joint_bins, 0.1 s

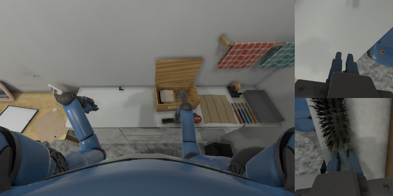R joints 5 -1 91 0 -91 -99, 428 -247 15, -1 0 -100, 100 6 -1, 23. L joints 30 5 115 17 -111 -79, 451 358 189, 26 -18 -95, -82 -56 -12, 13. Torso joints 767. Base. Head 0 58. Camera 99 0 882, 53 0 -85, 0 -100 0

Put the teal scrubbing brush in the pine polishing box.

128 127 131 128 127 127 45 128 128 128 128 128 128 35 128 128 128 128 128 128
